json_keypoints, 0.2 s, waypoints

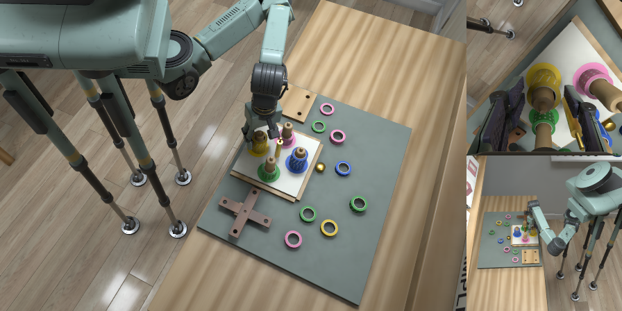R 478 -153 954, -1 -1 -100, 94 34 -1, 58. Base. Camera 419 -686 1819, -2 48 -88, 100 3 0
{"arm": {"points": [478.4, -151.9, 1074.1, 440.9, -166.0, 954.4, 514.4, -139.1, 953.9]}, "base": [0.0, 0.0, 0.000]}

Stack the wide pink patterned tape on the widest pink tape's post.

{"arm": {"points": [479.5, -151.7, 1112.3, 442.0, -165.6, 992.5, 515.7, -139.2, 992.0]}, "base": [0.2, 0.0, 0.000]}
